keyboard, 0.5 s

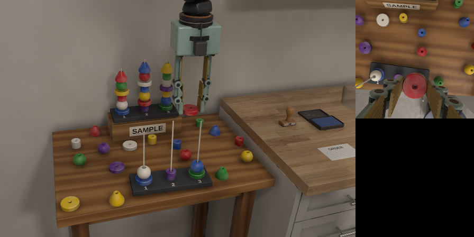R 59 464 955, 0 100 1, 97 -1 24, 50. Base. Camera 720, 2 47 88, 100 -5 0

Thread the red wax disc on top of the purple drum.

> a43 r6 s46 x6
